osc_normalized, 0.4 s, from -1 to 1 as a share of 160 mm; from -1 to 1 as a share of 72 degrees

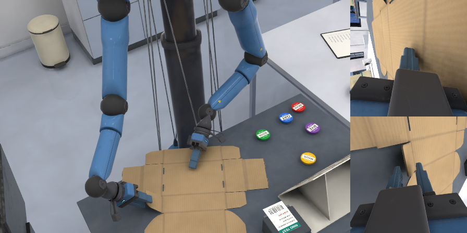R 559 -154 51, -22 63 -75, -1 77 64, 30. L 371 22 15, 80 -31 -51, -48 19 -86, 0. Base. Camera 1525 112 1412, -72 -8 -69, -1 99 -11

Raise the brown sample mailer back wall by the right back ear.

[-0.002, 0.143, -0.089, 0.000, 0.000, 0.000, 1.00, 0.000, 0.000, -0.014, 0.000, 0.000, 0.000, 1.00, 0.000, 0.000, 0.000]
